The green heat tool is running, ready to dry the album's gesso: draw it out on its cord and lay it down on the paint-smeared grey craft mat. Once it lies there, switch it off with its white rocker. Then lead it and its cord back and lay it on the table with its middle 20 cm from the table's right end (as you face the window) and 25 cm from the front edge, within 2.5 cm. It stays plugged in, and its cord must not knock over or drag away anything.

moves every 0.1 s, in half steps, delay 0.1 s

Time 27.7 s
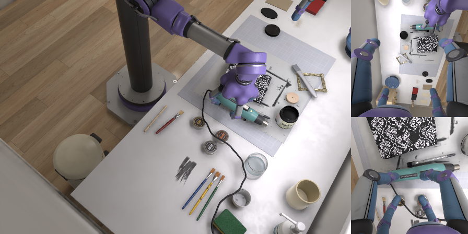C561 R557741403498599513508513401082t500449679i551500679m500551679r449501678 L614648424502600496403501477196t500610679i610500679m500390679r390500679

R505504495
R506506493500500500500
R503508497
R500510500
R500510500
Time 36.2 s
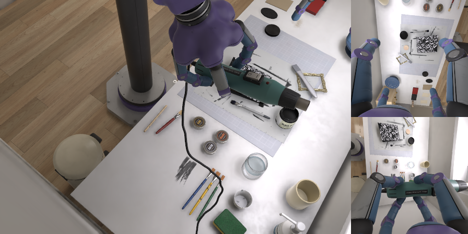C561 R521626345538593502518495402050t500466677i533496677m494535677r466506676 L614648424502600496403501477196t500610679i610500679m500390679r390500679

R410498444482504514500t498518491
R410506446482504516500t498518491
R412514447484504517500t498518491
R411520449484504517500t498518491
R413526449482504516500t498518491
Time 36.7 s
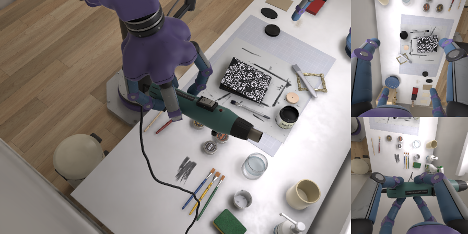C561 R497628330525596487517483403050t500466677i533496677m494535677r466506676 L614648424502600496403501477196t500610679i610500679m500390679r390500679

R415534452481504518500t498518491
R419542452481504518500t498518491r523478487
R420550455483506519500t498519491
R424558458483506519500t498519491
R429564461485506519500t498519491
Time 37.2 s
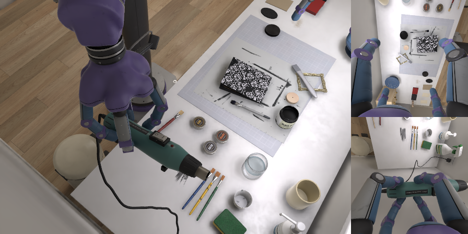C561 R475640317508596472517471406050t500466677i533496677m494535677r466506676 L614648424502600496403501477196t500610679i610500679m500390679r390500679

R432572464485506519500t498519490
R438578467486506517500t498519490
R445586473488508516500t498519491
R452590477491510514500t498519491
R459596482493510513500t498519491
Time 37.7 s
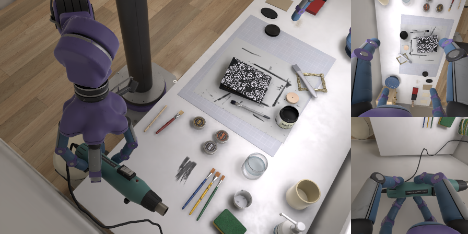C561 R459662308491592462516464408050t500466677i533496677m494535677r466506676 L614648424502600496403501477196t500610679i610500679m500390679r390500679

R468600488496510509500t498519491
R477604495498512508500t498519491r523478488
R489604502501516504500t498519490
R500604508504516499500t498519490
R509604514507518496500t498519490
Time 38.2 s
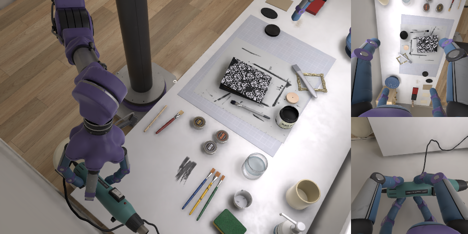C561 R453687307482591464508464407050t500465677i533496677m494535677r466506676 L614648424502600496403501477196t500610679i610500679m500390679r390500679

R514602518508518492500t498519491
R525600524509518488500t498519491
R531596528512518484500t498519491
R536594531512518482500t498519491
R540590532513518480500t498519490
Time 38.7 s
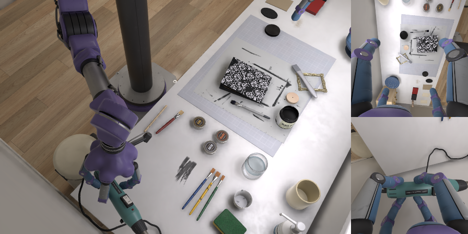C561 R459714313485596476489474404050t500466677i533496677m494535677r466506676 L614648424502600496403501477196t500610679i610500679m500390679r390500679

R541586534513516478500t498519490
R544580533514514476500t498519490
R542572532514510476500t498519491
R538562529511506478500t498519491
R533552524510504482500t498519491m522476487
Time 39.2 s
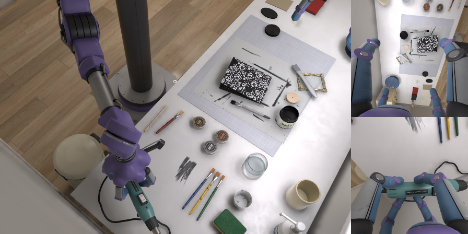C561 R471737323503600491473492404050t500466677i533496677m494535677r466506676 L614648424502600496403501477196t500610679i610500679m500390679r390500679

R528542521510502484500t498519491
R522526513507500487500t498519490
R509510506t498519490
R502500500t498519490
Rt498519491
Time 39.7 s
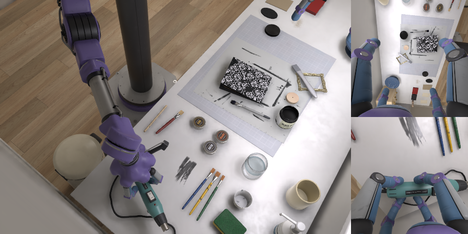C561 R476744327511599496472499404050t500466677i533496677m494535677r466506676 L614648424502600496403501477196t500610679i610500679m500390679r390500679

Rt498519491
Rt498519491
Rt498519491
Rt498519490
R500498498t498519490
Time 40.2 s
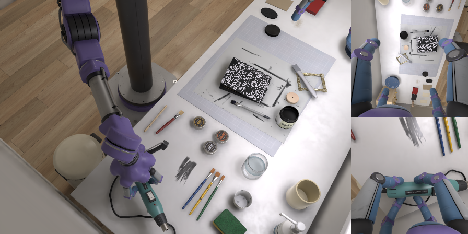C561 R476744327511599496472499404050t500465677i533496677m494535677r466506676 L614648424502600496403501477196t500610679i610500679m500390679r390500679

Rt498519491
Rt498519491
R500498500t498519491
Rt498519491
R502500500t498519490
R511514507503498495500t498519490
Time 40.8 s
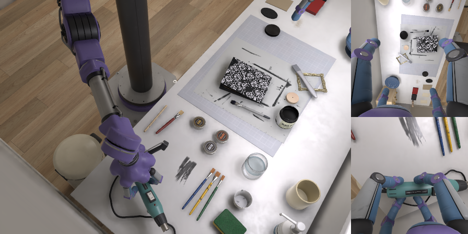C561 R476744327511599496472499404050t500465677i533496677m494535677r466506676 L614648424502600496403501477196t500610679i610500679m500390679r390500679

R521528515507498489500t498519490
R528536521507498487500t498519491
R532538522507496487500t498519491
R530536519506498491500t498519491
R527528516503498495500t498519491
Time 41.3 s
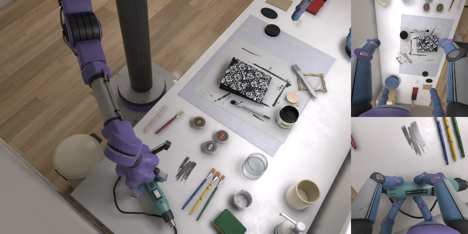C561 R483752331519598503474508404050t500466677i533496677m494535677r466506676 L614648424502600496403501477196t500610679i610500679m500390679r390500679

R521520515501500496500t498519491
R516516512t498519491
R507510506t498519491
Rt498519490
R500504500500500498500t498519490
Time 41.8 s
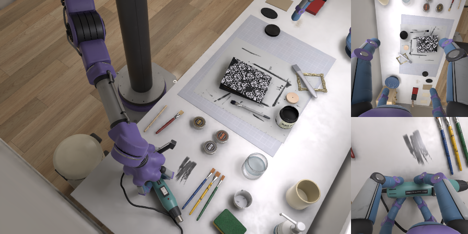C561 R487756334521598504475510404050t500466677i533496677m494535676r466506676 L614648424502600496403501477196t500610679i610500679m500390679r390500679

Rt498519490
Rt498519490
Rt498519490
Rt498519490
R500500500498500500500t498519490
Rt498519490
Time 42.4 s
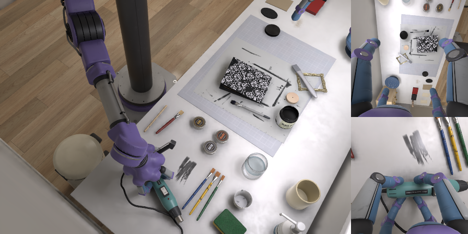C561 R487756334522598504475510404049t500466677i533496677m494534676r466506676 L614648424502600496403501477196t500610679i610500679m500390679r390500679

R500500500t498519491
Rt498519491
Rt498519491
Rt498519491
R500500500t498519490
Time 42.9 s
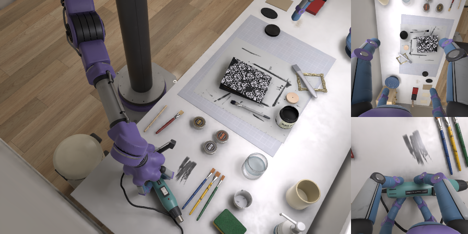C561 R487756334522598504475509404049t500466677i533496677m494535677r466506676 L614648424502600496403501477196t500610679i610500679m500390679r390500679

Rt498519490
Rt498519490
Rt499510496i486509494m511487495r512489495
Rt500500501i499500500m500499500r501500500
Rt500498500i502500500m500502500r498500500
Rt500496500i504501500m501504500r496499500
Rt500489500i513503501m503511501r489496501
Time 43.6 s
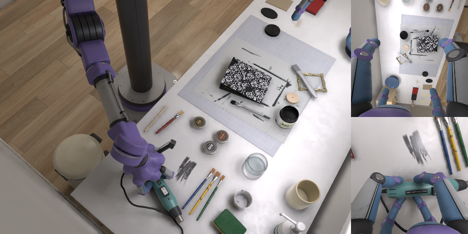C561 R487756334522598504475509404053t500464677i535494677m492536677r464508676 L614648424502600496403501477196t500610679i610500679m500390679r390500679

Rt500485501i517505501m505515501r484495502
Rt500490501i513504501m506512501r483494503
Ri506502501m504506501r489495502
Rm502501501r498497501
Ri500501500r503499500
